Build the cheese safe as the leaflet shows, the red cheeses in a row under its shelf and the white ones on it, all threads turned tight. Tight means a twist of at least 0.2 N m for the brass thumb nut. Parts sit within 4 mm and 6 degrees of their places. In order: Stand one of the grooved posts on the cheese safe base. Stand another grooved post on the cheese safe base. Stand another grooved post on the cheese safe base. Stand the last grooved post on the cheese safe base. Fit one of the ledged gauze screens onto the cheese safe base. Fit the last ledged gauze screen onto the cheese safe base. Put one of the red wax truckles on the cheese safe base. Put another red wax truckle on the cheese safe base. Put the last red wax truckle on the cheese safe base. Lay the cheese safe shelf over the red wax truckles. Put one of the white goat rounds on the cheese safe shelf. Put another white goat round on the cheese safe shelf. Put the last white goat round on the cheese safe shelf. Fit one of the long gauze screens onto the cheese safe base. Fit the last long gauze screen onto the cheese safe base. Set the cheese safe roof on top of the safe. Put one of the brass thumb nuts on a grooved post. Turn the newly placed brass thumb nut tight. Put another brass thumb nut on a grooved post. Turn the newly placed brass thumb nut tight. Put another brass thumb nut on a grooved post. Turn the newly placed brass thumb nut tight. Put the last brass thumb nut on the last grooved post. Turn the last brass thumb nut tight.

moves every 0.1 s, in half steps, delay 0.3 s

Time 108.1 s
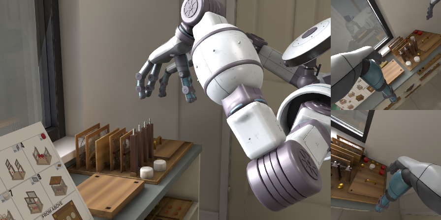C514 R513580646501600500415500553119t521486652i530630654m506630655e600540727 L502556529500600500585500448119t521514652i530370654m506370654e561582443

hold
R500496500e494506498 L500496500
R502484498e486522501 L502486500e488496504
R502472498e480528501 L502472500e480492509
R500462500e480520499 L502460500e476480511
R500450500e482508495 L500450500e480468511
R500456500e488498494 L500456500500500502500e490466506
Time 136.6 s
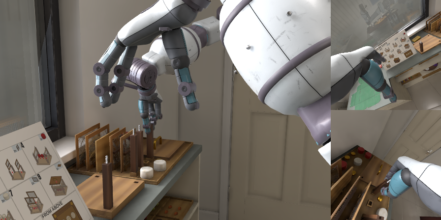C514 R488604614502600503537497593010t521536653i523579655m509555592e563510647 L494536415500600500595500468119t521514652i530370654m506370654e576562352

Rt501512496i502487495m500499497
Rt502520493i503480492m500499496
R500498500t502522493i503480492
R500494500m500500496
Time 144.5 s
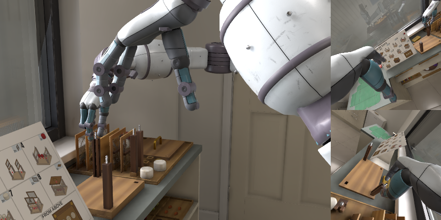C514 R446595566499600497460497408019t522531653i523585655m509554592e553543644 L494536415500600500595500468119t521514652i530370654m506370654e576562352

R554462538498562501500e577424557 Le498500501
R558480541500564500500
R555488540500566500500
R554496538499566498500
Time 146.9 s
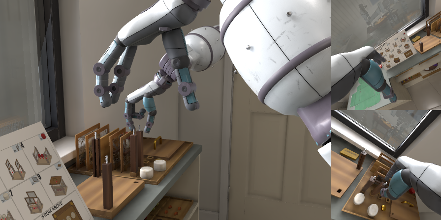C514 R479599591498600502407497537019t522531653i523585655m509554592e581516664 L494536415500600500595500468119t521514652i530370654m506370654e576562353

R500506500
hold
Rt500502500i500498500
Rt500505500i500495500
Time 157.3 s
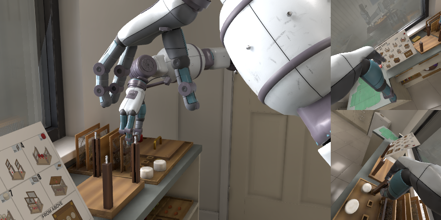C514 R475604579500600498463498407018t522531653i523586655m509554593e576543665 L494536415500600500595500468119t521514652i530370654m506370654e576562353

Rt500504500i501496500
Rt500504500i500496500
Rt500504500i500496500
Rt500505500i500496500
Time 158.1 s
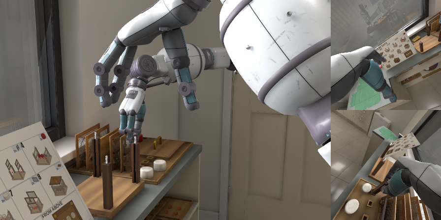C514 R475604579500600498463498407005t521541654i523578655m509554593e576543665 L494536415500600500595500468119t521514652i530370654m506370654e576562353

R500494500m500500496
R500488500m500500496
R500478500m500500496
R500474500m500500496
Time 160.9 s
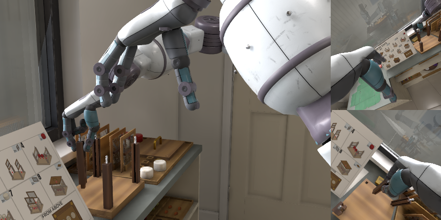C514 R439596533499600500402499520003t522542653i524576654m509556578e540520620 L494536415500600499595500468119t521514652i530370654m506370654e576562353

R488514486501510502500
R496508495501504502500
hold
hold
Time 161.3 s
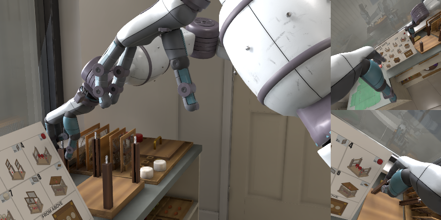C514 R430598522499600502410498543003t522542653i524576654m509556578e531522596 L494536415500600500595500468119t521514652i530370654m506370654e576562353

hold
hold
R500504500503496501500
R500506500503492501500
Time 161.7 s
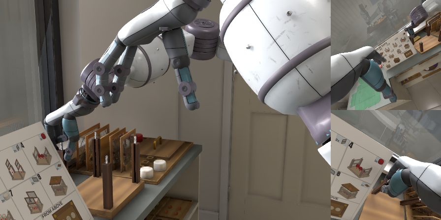C514 R430599522498600502410497543003t522542653i524576654m509556578e530522596 L494536415500600500595500468119t521514652i530370654m506370654e576562353

R499508498
R500506500
R500508500
R500512500
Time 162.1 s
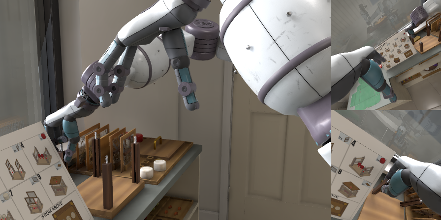C514 R430600521497600503408496540003t522542653i524576654m509556578e530523596 L494536415500600500595500468119t521514652i530370654m506370654e576562353

R500518500e500504500
R500522500e498504496
R500514500
hold
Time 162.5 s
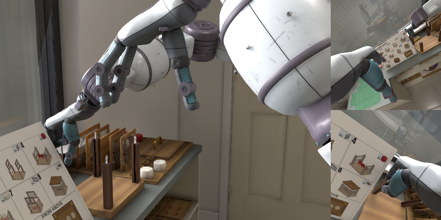C514 R430602521497600503408496540003t522542653i524576654m509556578e530524596 L494536415500600500595500468119t521514652i530370654m506370654e576562353

hold
hold
Rt501514496i502486496
Rt501505499i501495499
Rt500499500i500501500
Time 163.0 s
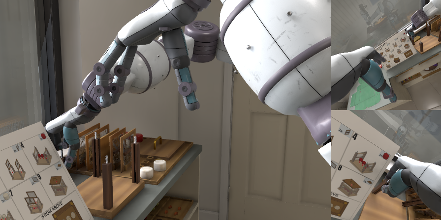C514 R430604521497600503408496540004t522541653i524577654m509556578e530524596 L494536415500600500595500468119t521514652i530370654m506370654e576562353

hold
Rt500499500
Ri500501500
Rt500497500i499503500
Rt500491500i499507500m500499504
Rt500491500i499507500m500499507
Ri499504500m500501509
Ri500501500m500500508
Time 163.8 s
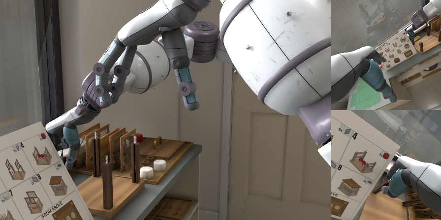C514 R430604521497600503408496540009t521539653i523580655m509556578e530524596 L494536415500600500595500468119t521514652i530370654m506370654e576562353

Rm499500507
R500498500m499499505
R500482500
R500462500m500500502
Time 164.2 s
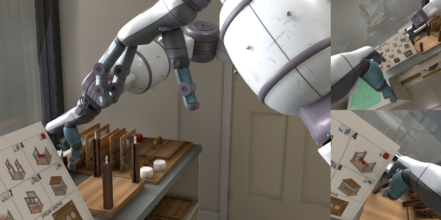C514 R430604521497600503408496540019t521531653i522586655m509555587e530524596 L494536415500600500595500468119t521514652i530370654m506370654e576562353

R500452500
R500456500
R500472500
hold
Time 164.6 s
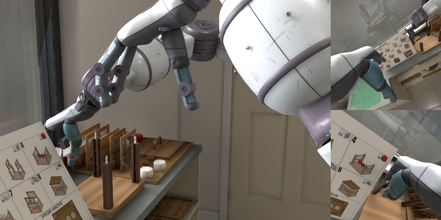C514 R430599521497600503408496540019t521531653i523586655m508554592e531522596 L494536415500600500595500468119t521514652i530370654m506370654e576562353

hold
hold
hold
Rt500495502i500506502m500500505
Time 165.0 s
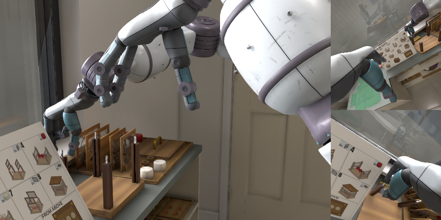C514 R430594521497600503408496540019t521531653i523586655m508554593e531520597 L494536415500600500595500468119t521514652i530370654m506370654e576562353

Rt500482503i502520503m499506527
Rt500471502i505533501m498535553
Rt500463498i510535498m499562554
Rt500471496i507522497m501563533
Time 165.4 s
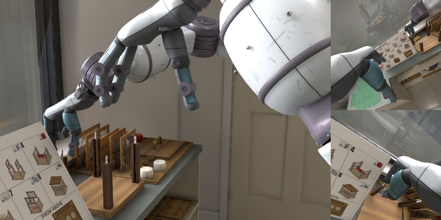C514 R430594521497600503408496540028t521525655i523593657m509554601e531520597 L494536415500600500595500468119t521514652i530370654m506370654e576562353

Ri506513497m503541510
Rm502522500
hold
R501498502t500502501i501498501m501503500
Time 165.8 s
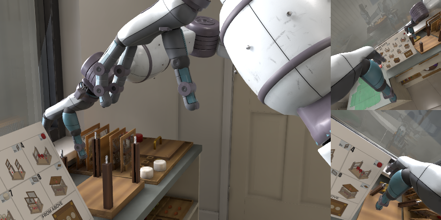C514 R430594521497600503408496540115t521488652i532627654m508620655e531520597 L494536415500600500595500468119t521514652i530370654m506370654e576562353

R504486509e505486507
R509476518501498502500t500501500i500499500m500498500e513474521
R513474527t500503501i500497500m500497500
R517480532501500502500t500506502i500497501
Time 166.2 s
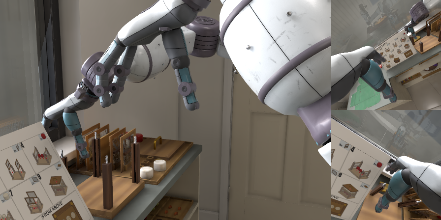C514 R430593522497600503408496540119t521488652i534628654m509628655e531519597 L494536415500600500595500468119t521514652i530370654m506370654e576562353

R519490536t500503501i500498500m500499500
R517490536501498502500t500504500i500496500m500497500
R517492536m500495500
R519494536t500503500i500496500e520486537
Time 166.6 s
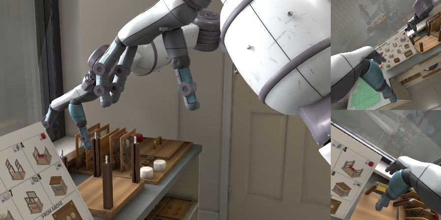C514 R434589529496600504408495539112t521492654i534625655m509626655e535515604 L494536415500600500595500468119t521514652i530370654m506370654e576562353

R519496536501500502500t500504500i500495500m500495500
R520496537t500504500i500495500m500495500
R520498537t500504500i500496500m500495500
R518498538501498502500t500503500i500496500m500495500
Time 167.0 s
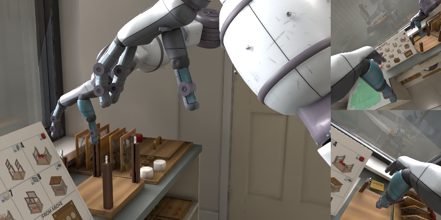C514 R437587536494600504408493538104t521495653i534620655m509620655e538513613 L494536415500600500595500468119t521514652i530370654m506370654e576562353

R520500537t500504500i500496500m500495500e521492537
R520500537i500496500m500495500e522488534
R519496536501500502500t500503500i500496500m500495500
R519498536t500503500i500496500m500495500
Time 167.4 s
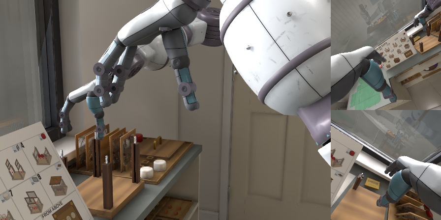C514 R442587544492600504408491537093t521500654i533614655m509614655e543512621 L494536415500600500595500468119t521514652i530370654m506370654e576562353

R520502537501498502500t500503500i500495500m500496500
R518502538t500505500i500495500m500496500
R517500536501498502500t500503500i500495500m500496500
R519500536t500504500i500495500m500495500e524496531
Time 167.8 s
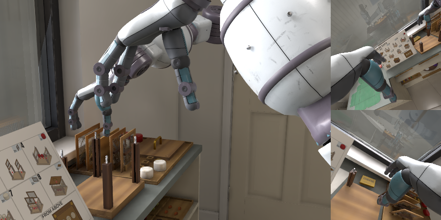C514 R446587552491599505408490537084t522504654i533609655m509608655e548511629 L494536415500600500595500468119t521514652i530370654m506370654e576562353

R520500537503500501500t500503500i500496500m500496500e525492531
R520500537503500501500t500505500i500496500m500495500e526496533
R520500537501500502500i500496500m500496500e525498531
R519500536501498502500t500505500i500495500m500495500e528496532
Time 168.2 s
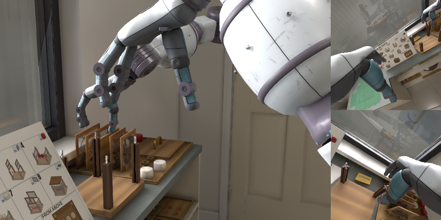C514 R450587560489599506407488536074t522509654i533603655m509603655e553511636 L494536415500600500595500468119t521514652i530370654m506370654e576562353

R517500536501498502500m500496500
R519500536501498502500t500505500i500496500m500496500
R520502537501500502500i500496500m500496500
R520502537501500502500t500505500i500495500m500496500
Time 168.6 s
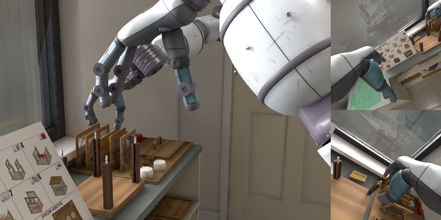C514 R453587567488599506407486535065t522513654i533598655m509598655e557511641 L494536415500600500595500468119t521514652i530370654m506370654e576562353

R518502538501500502500t500504500i500496500m500496500e529500529
R518504538501498502500t500506500i500495500m500495500e531498528
R519504536m500496500
R521504535501500502500t500505500i500495500m500495500
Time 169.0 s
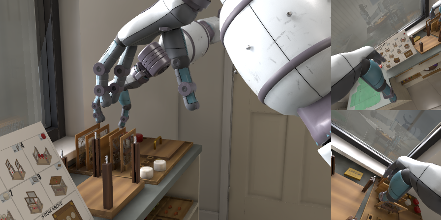C514 R457587577486599507407484534054t522519654i533593655m509593655e565512650 L494536415500600500595500468119t521514652i530370654m506370654e576562353

R518502538501500502500t500505500m500496500
R520506537501498502500t500505500i500495500m500496500
R519510536t500505500m500496500e529504525
R519510536501500502500t500505500i500495500m500496500e529504523
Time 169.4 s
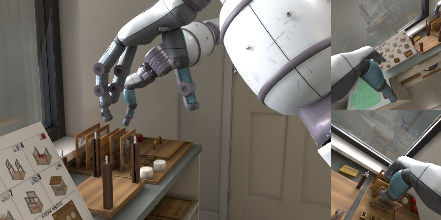C514 R461588584484598507407482534042t522524654i533587655m509587655e572513656 L494536415500600500595500468119t521514652i530370654m506370654e576562353

R516512534t500506500m500496500e529508525
R516516534501500502500t500506500i500495500m500496500e529512525
R515518533t500506500m500496500e525510520
R516524528t499505500i500495500m500495500
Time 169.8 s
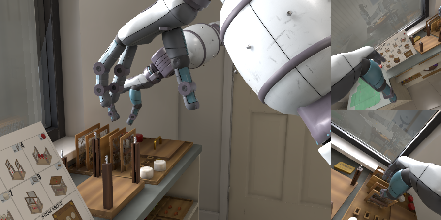C514 R465589591483598507407481533033t522529654i533583655m509583655e577514660 L494536415500600500595500468119t521514652i530370654m506370654e576562353

R511530521501498502500t499506500m500496500
R507532517t500504499i500498499m500498499
R504522509t501510497i500495498m500495498
R501508502t500502500i500499500m500499500
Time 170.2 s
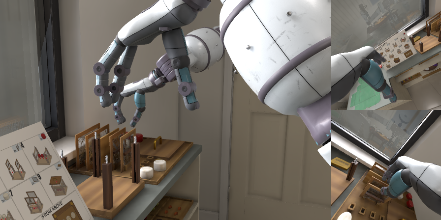C514 R468595598481598508408480532020t521537654i533577655m509577655e583518666 L494536415500600500595500468119t521514652i530370654m506370654e576562353

Rt500506499i500497500m500497500
Rt501509498i499496500m500496499
Rt500497500i500501500m500501500
Rm500503501
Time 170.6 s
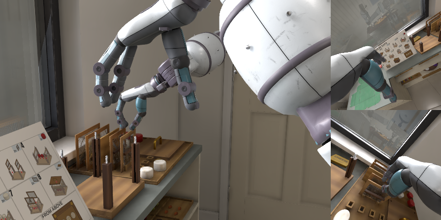C514 R469598599481598508407479532011t522543652i533574654m509574654e584520667 L494536415500600500595500468119t521514652i530370654m506370654e576562353

R500502500499500498500t499492502i501504501
R500514500498500494500
R497526499496500491500
R497536499497500493500e490506496
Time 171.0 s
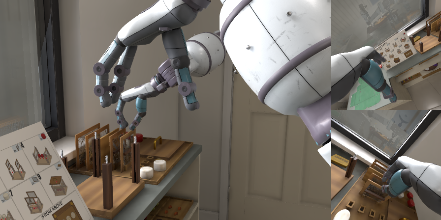C514 R469598599481598508407480532014t522541653i533575654m509575654e583520667 L494536415500600500595500468119t521514652i530370654m506370654e576562353

R498536501
R500522500
hold
R500500500
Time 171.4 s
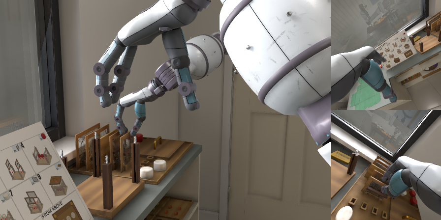C514 R469605599486599506407485532015t521540653i534576655m509576655e581522666 L494536415500600500595500468119t521514652i530370654m506370654e576562353

Rt500502500i500498500m500498500
Rt500505500i500494500m500495500
Rt500505500
Rt500505500i500494500m500495500
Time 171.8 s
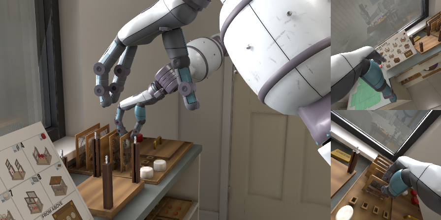C514 R469606599486599506407485532015t521540653i534576655m509576655e581522666 L494536415500600500595500468119t521514652i530370654m506370654e576562353

Rt500504500i500494500m500495500
Rt500504500i500494500m500495500
Rt500501500i500498500m500499500
Rt500506498i499497498m500499498
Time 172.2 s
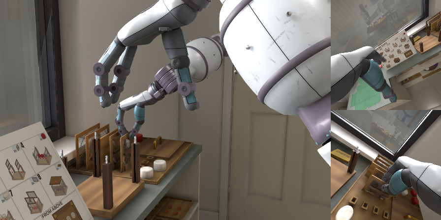C514 R469606599486599506407485532004t522546653i534569655m509570655e581522666 L494536415500600500595500468119t521514652i530370654m506370654e576562353

R498498501t501511496i498495497m500497497
R498492501t502514495i498493497m500494497
R500486500
R500486500
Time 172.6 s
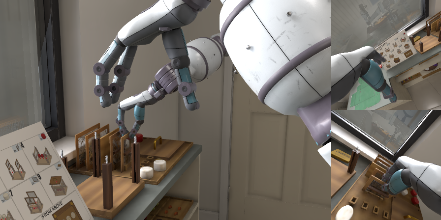C514 R469606599486599506407485532001t521547653i534567655m509568654e581522666 L494536415500600500595500468119t521514652i530370654m506370654e576562353

R500486500
R500490500
hold
hold
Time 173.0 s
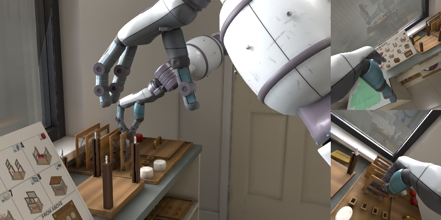C514 R468603599486599506407485532000t522548653i534567655m510568654e582522666 L494536415500600500595500468119t521514652i530370654m506370654e576562353

R500474500500498500500
R500446500500494500500e516472502
R499414498500482500500e528458504
R499396492499470498500e535454505
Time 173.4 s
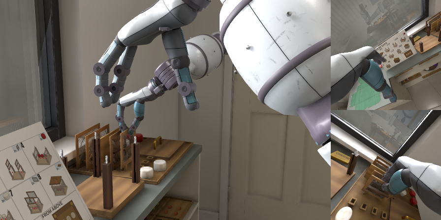C514 R468601599486599506406485532000t522548653i534567655m510568654e582521666 L494536415500600500595500468119t521514652i530370654m506370654e576562353

R496384480499462498500e534454504
R491384467499456498500e523458497
R483394442499450498500e498464486
R476408419498446496500e474470474
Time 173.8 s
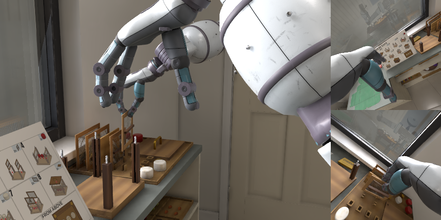C514 R468583598486599504402486517000t522548653i534567655m510568654e587513667 L494536415500600500595500468119t521514652i530370654m506370654e576562353

R469434398500442496500e451484464
R467458386501440497500e433500456
R464480379499440498500e420520453
R464492379499442498500e410530444
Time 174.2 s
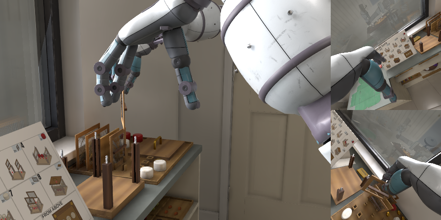C514 R464560581489599498404489474000t522548653i534567655m510568654e584504662 L495536415500600500595500468119t521514652i530370654m506370654e576562353

R465502376501442497500e401540432
R464502374501444497500e400548424
R466504374501446497500e403548414
R467506375501450497500e409538403
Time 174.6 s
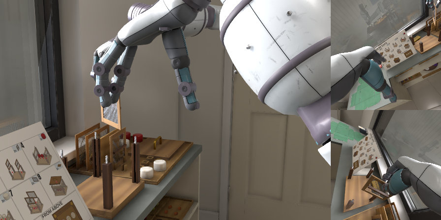C514 R457557555492600495424491435000t522548653i534567655m510568654e566509650 L494536415500600499595500468119t521514652i530370654m506370654e576562353

R467508382502456499500e417532398
R471512391502464499500e430532401
R479520418500474500500e450530425
R486526450501484502500
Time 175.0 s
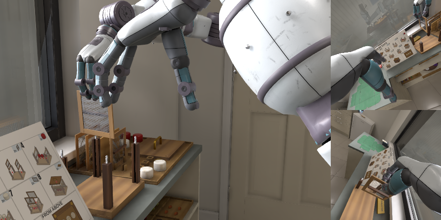C514 R450558528497600494454493412000t522548653i534567655m510568654e546518629 L494536415500600499595500468119t521514652i530370654m506370654e576562353

R494520479501492502500
hold
R501500502
hold
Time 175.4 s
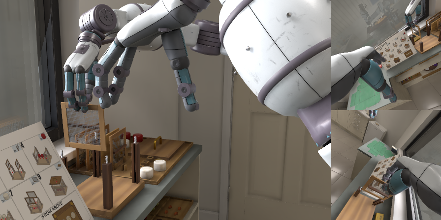C514 R446562515498600494466494406000t522548653i534567655m510568654e538522618 L494536415500600500595500468119t521514652i530370654m506370654e576562353

hold
hold
R500504500494502502500
R503510501491502504500
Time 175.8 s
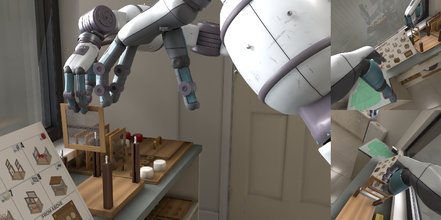C514 R446562515497600494467494406000t522548653i534567655m510568654e538523617 L494536415500600500595500468119t521514652i530370654m506370654e576562353

R502518504
R501520502496500502500
R499520498
R499518498
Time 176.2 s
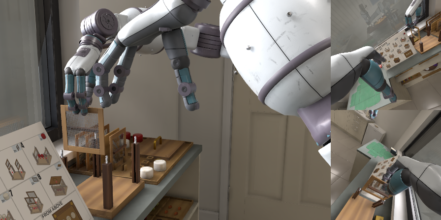C514 R446564515496599490466489407000t522548653i534567655m510568654e538525619 L494536415500600500595500468119t521514652i530370654m506370654e576562353

R500510500
R501504502
hold
hold
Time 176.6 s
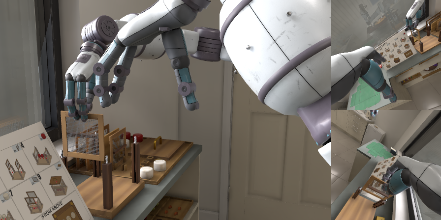C514 R446568515495599489466488407000t522548653i534567655m510568654e538528620 L494536415500600500595500468119t521514652i530370654m506370654e576562353

hold
R502500499
R502502499499500498500
R502502499
R500504500
R500504500
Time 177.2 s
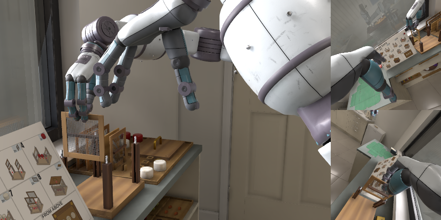C514 R447568515495599489466488407000t522548653i534567655m510568654e539529621 L494536415500600500595500468119t521514652i530370654m506370654e576562353

R500506500e500496500
R500506500
R500506500
hold
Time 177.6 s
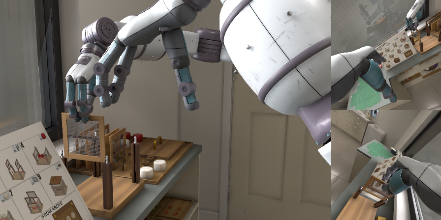C514 R447569515496599489466488407000t522548653i534567655m510568654e538529621 L494536415500600500595500468119t521514652i530370654m506370654e576562353

hold
hold
R500496500
R500490500
